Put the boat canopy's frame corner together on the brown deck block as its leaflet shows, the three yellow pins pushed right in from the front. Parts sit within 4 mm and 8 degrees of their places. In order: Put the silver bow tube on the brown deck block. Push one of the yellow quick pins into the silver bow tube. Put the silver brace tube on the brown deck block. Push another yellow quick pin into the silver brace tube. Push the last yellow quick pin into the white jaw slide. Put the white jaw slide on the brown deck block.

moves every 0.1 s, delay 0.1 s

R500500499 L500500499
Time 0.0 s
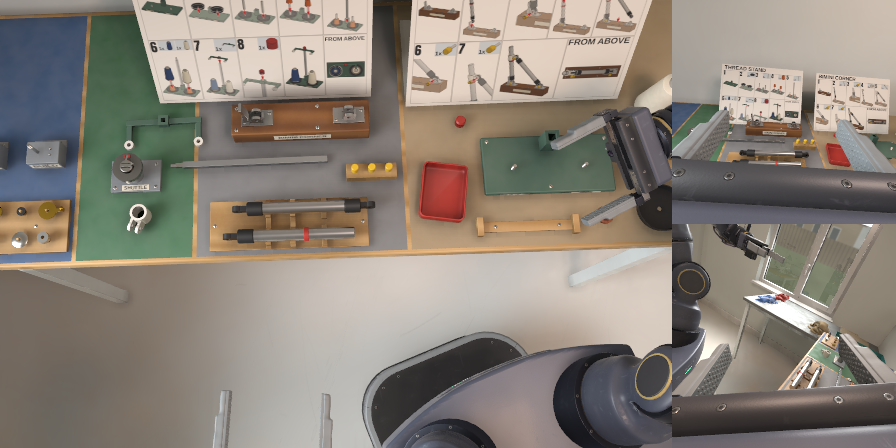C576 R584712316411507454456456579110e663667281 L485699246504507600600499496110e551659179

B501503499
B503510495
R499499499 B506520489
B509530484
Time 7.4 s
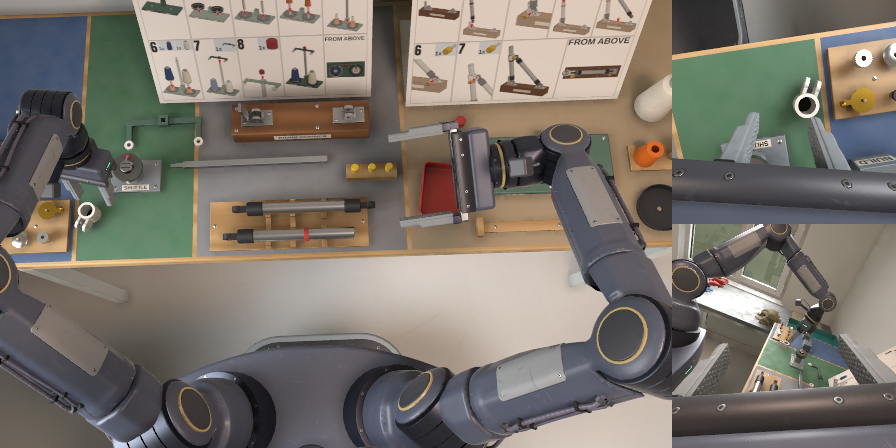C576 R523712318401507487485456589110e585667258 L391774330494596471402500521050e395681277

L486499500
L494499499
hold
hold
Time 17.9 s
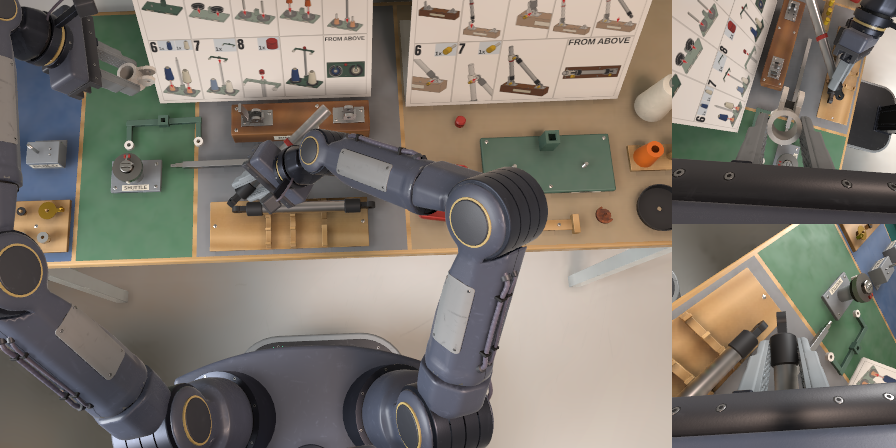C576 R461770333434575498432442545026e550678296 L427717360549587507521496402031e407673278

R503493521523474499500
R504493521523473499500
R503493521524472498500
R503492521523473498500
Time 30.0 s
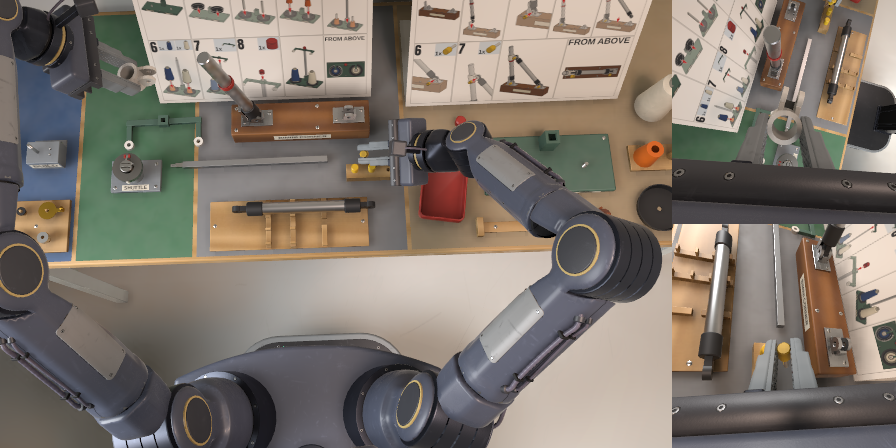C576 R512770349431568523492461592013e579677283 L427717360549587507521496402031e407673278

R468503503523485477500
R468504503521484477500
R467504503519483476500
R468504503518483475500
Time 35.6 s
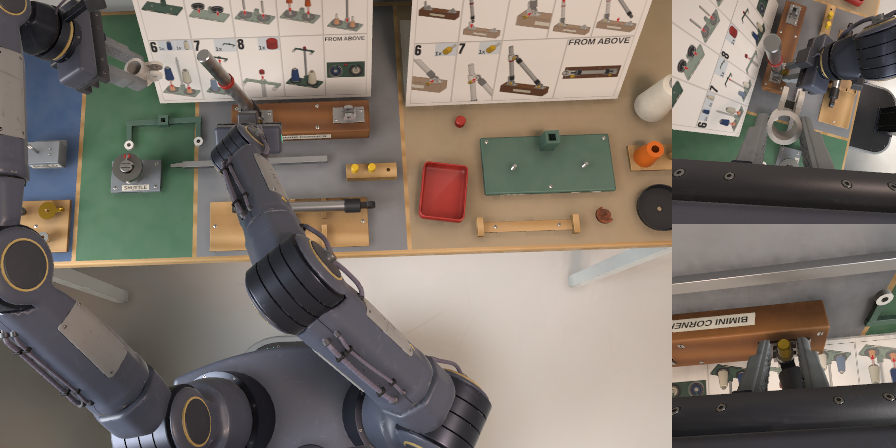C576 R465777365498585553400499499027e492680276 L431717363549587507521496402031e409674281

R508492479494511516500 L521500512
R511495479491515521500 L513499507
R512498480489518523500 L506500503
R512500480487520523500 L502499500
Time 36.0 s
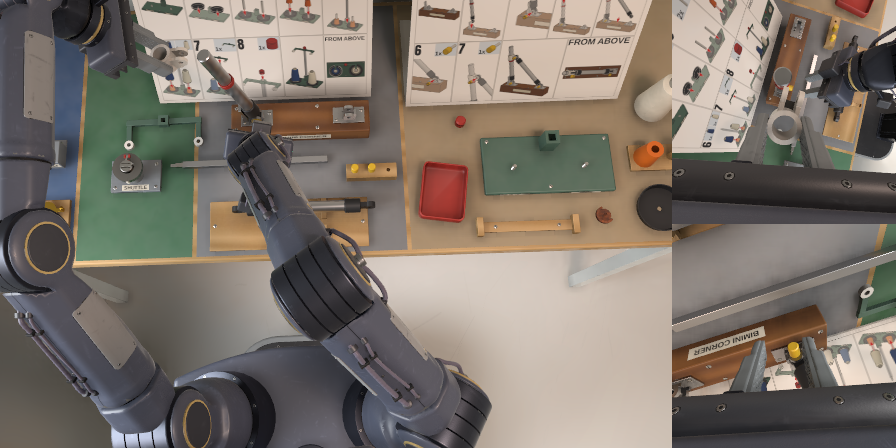C576 R468774357488588547403479514037e502672274 L439718368549587507521495402031e413677286

R512501480485520522500
R512500480484520523500
R513500480483519522500
R513500480482519520500
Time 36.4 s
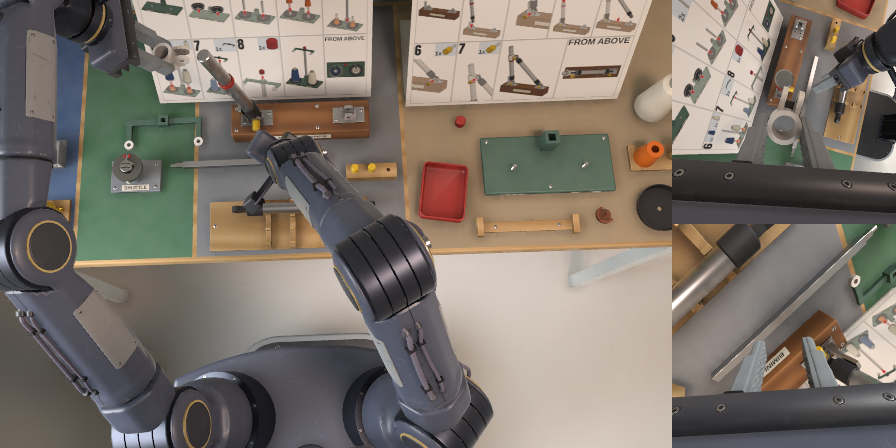C576 R473774349470589535423456547037e519667280 L439718368549587507522496402031e413677286

R512500481480519519500
R512500480479519518500
R512500480478518517500
R512500480477518516500
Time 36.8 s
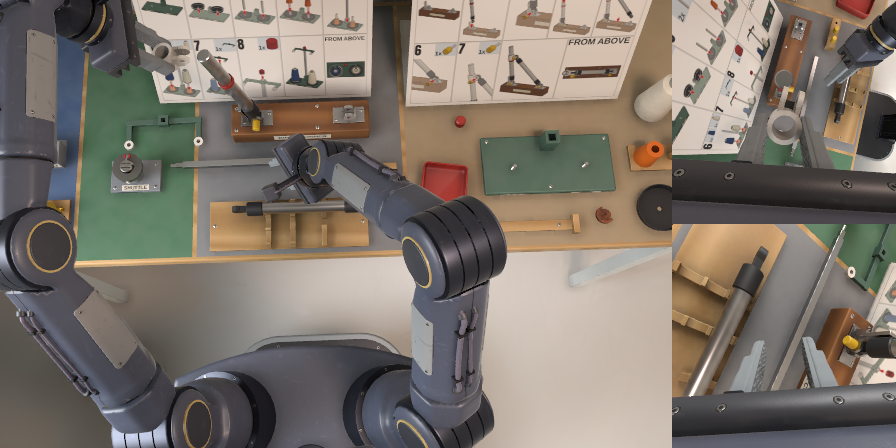C576 R478775341454586521454456577037e537667285 L439718368549587507521496402031e413677286

R512500481476517515500
R512500481476516513500
R511500482477515512500
R508500486482511509500
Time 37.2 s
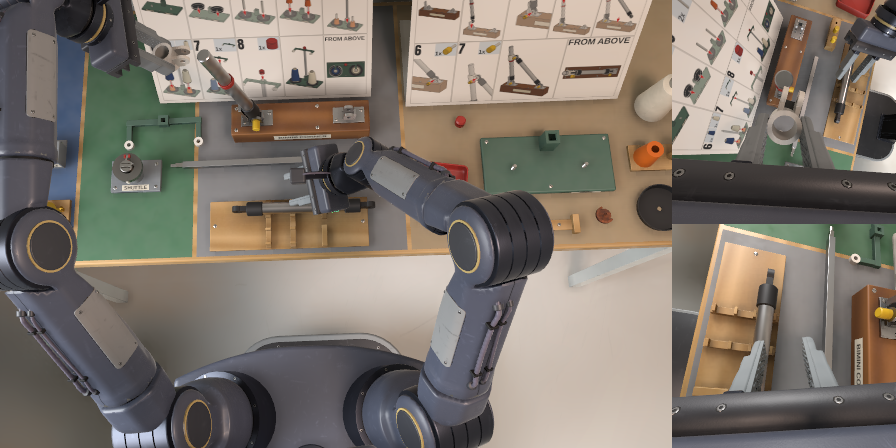C576 R483775333439579506483480596037e549669287 L439718368549587507521496402031e413677286

R506499489486508506500
R503499493492504503500
R502500497497502501500
hold
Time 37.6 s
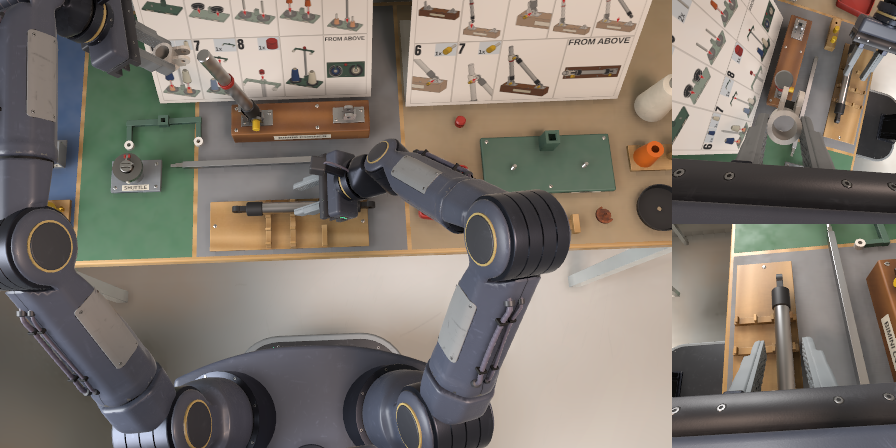C576 R485775329432573498497499600037e553671288 L439718368549587507521496402031e413677286

R500500499500500500500
hold
hold
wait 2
R496503499 L506498500
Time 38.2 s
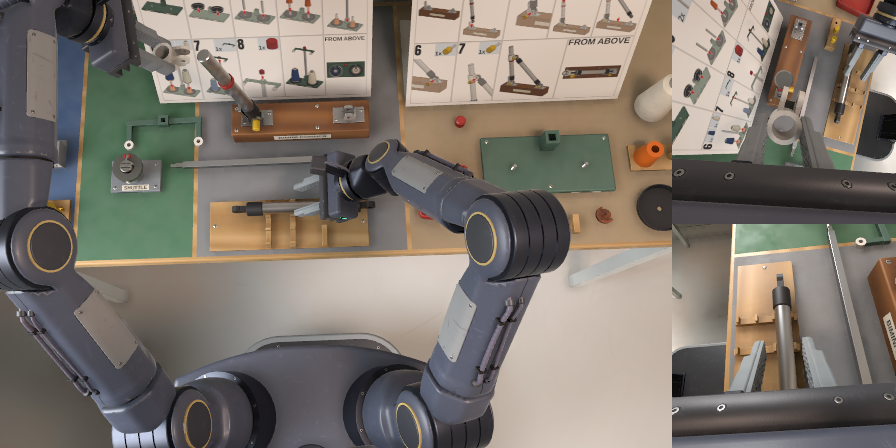C576 R485775328432573498497500600037e553671289 L439718368549587507521496402031e413677286

R491508498 L512497502
R484516498 L519495505499500499500
R480520499 L523495507
R481521499 L522496506
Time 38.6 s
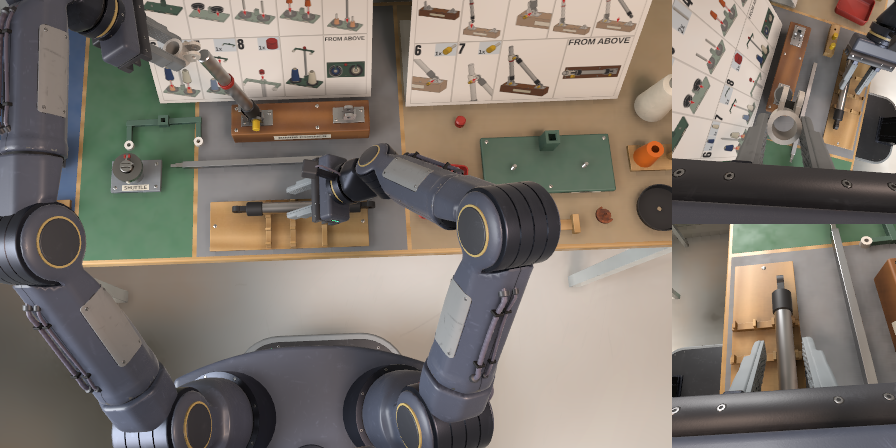C576 R480780328432573498497500600037e551673292 L445716370550587506522495402031e415678288

R487518498 L516499503500500499500
R493513498 L509502500
R497507499500500500464 L505505499
R499503499 L503506499
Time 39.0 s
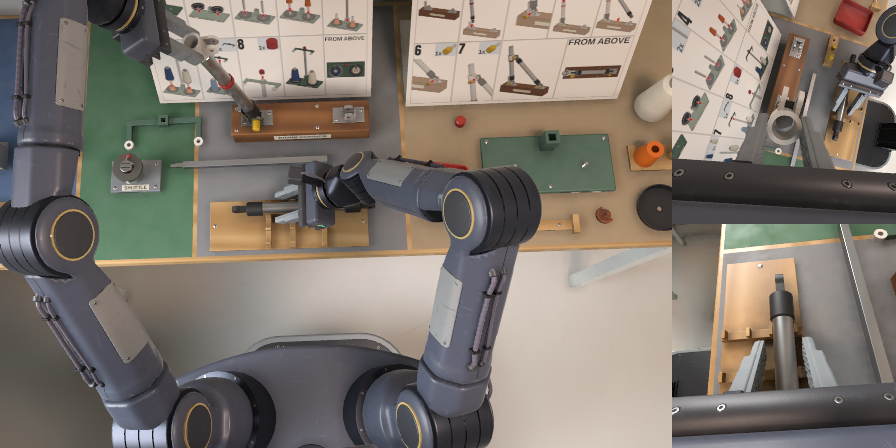C576 R475787328432573498497500600037e548679298 L450717372550586506521494402031e419679291

L502506499
L501504499
R500499500 L501502499
hold
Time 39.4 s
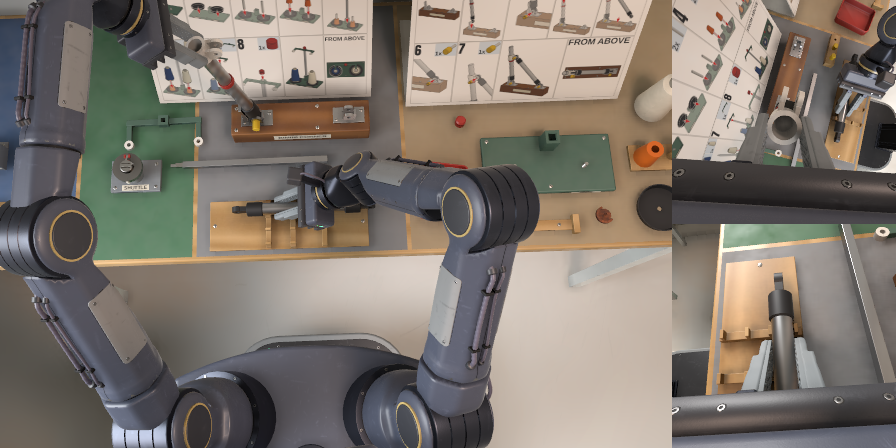C576 R475787328432573498497500600021e548680299 L451719372550586506521494402031e418679290

L500500498
hold
hold
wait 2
R500495499 L502502499
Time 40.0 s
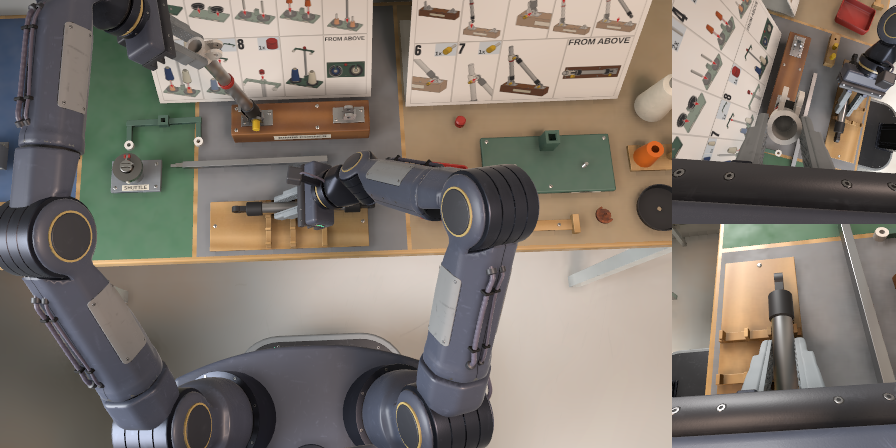C576 R475787328432573498497500600021e548680299 L451719372550586506521494402031e418679290

R500490499 L503507499
R501482499 L504514498
R501475500500500501500 L505520498
R504468509500500504500 L506523498e495504501
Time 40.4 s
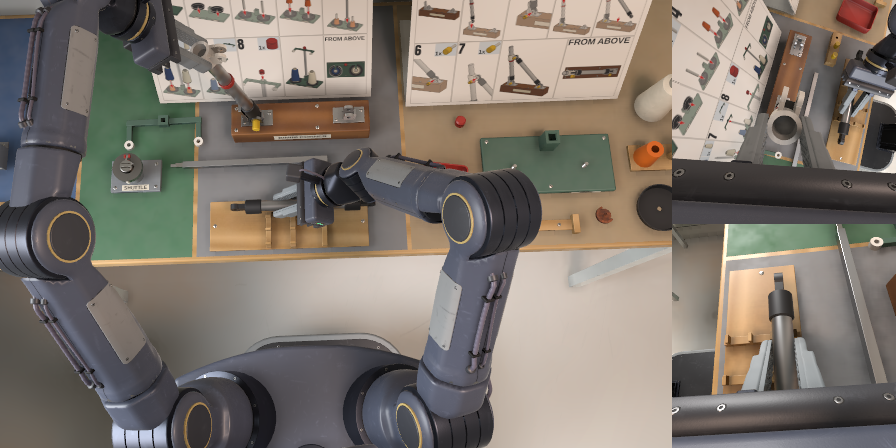C576 R475782328432573498497500600021e548677296 L452724372550586506521494402031e418679290

R506465519500500509500 L507525499e495505502
R510465530500500513500 L507524499
R512468536499500516500 L506521499
R513468540499500518500 L504516499
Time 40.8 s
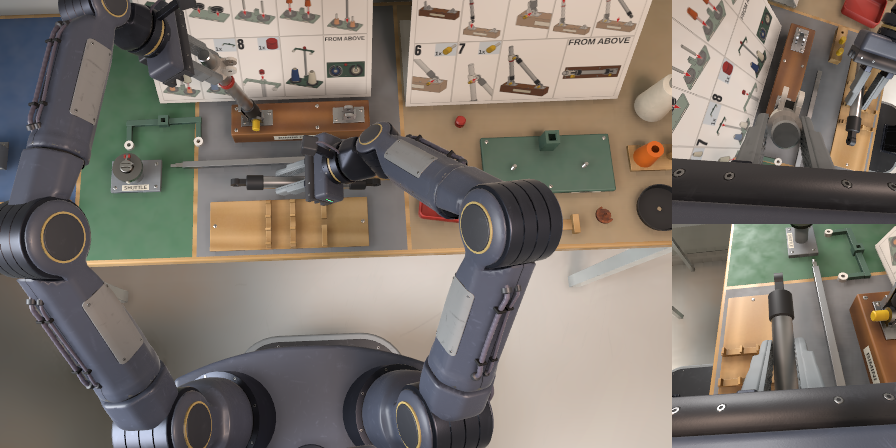C576 R478769337423563498497500600021e553675293 L455734372550586506521494402031e416680290

R513469541500500518500 L503511499
R513468541500501518500 L502506498
R513469541500501518500
R511470540499501518500 L501500499
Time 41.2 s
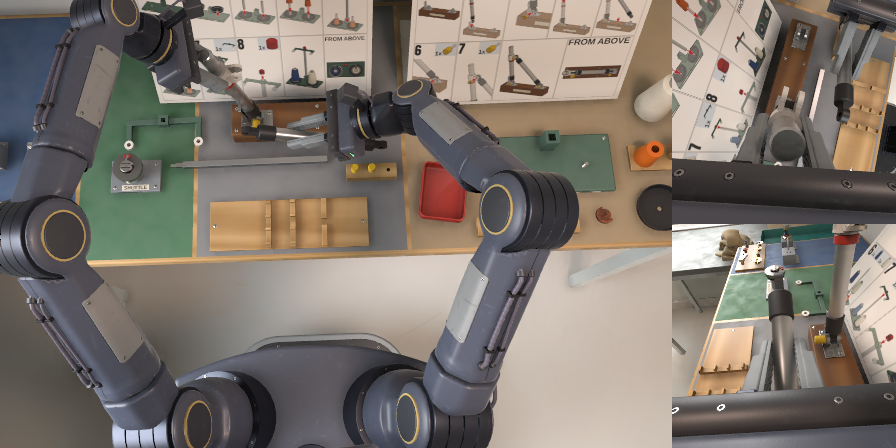C576 R483756355409541497498501600021e560682298 L456739372550586506521494402031e416680290

R508474536499500516500
R502481529500500512500
R497488522500501509500
R492494514500501505500
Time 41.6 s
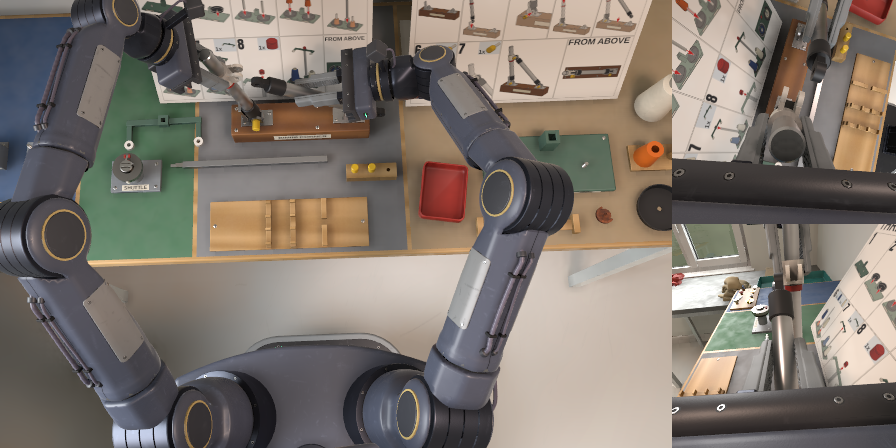C576 R486747369403522497497501600021e563693305 L456739372550586506521494402031e416680290

R491499507
R493501502
R496500500
hold
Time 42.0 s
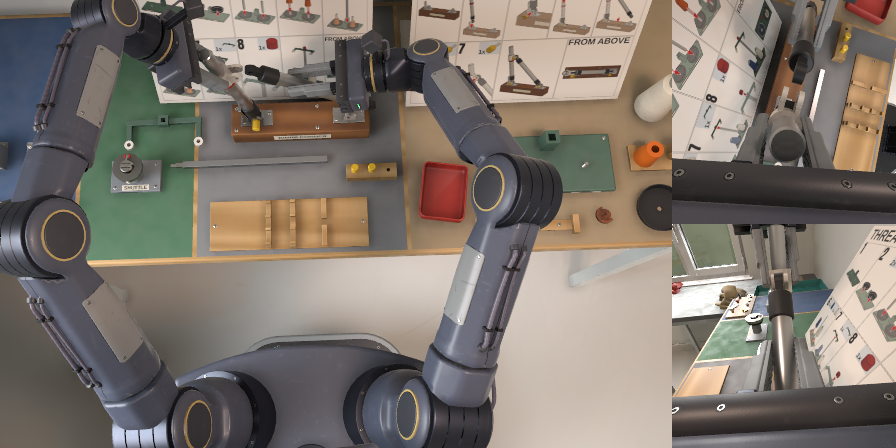C576 R483746372402519498498501600021e561697308 L456739372550586506521494402031e416680290

hold
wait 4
R500500499
hold
hold
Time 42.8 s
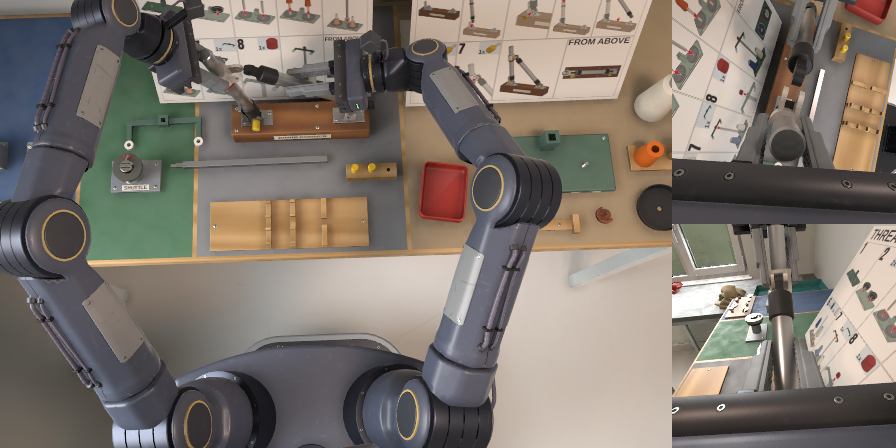C576 R482746372402519498498501600021e561697308 L456739372550586506521494402031e416680290

hold
R499498498500500501500
R498497498500500502500
R496498498
R495498498
R496499498
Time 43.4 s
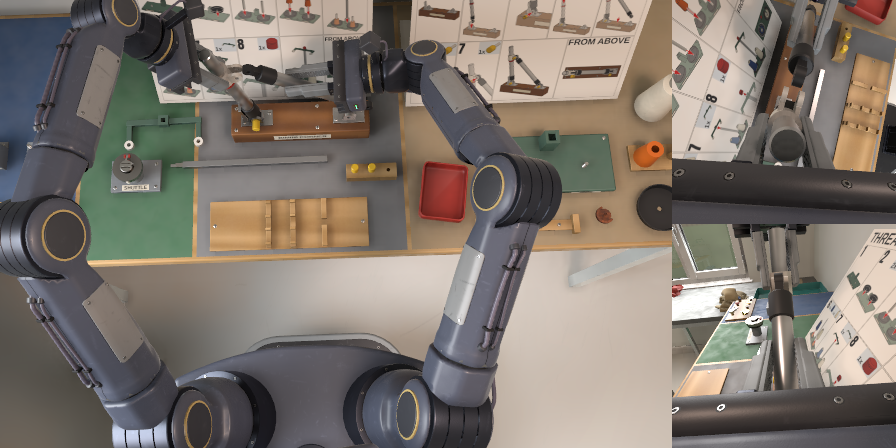C576 R482746372402518498498501600021e561697308 L456739372550586506521494402031e416680290

R498499499
R499500500
R498499501500501499500 L501499499500500500500
R495499499
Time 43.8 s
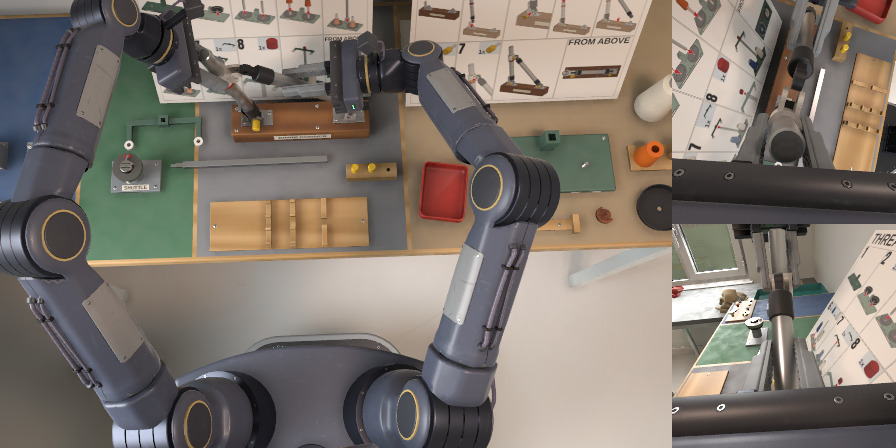C576 R481746372401517498498501600021e561697309 L456739372550586506521494402031e416680290

R493499498500500500500 L500499498
R492501498500500502500
R493502498500500503500
R496502498500500503500
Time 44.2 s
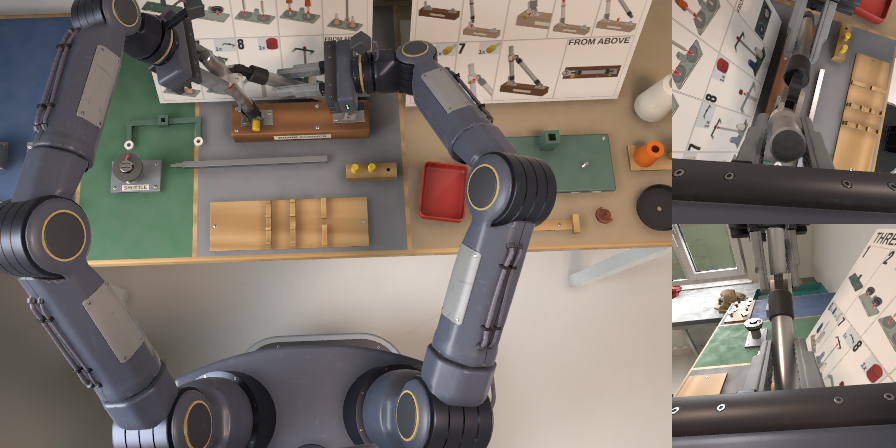C576 R478746372401517498498501600021e560698309 L456739372550586506521494402031e416680290

R499501499500500503500
R500500499500500503500
hold
hold
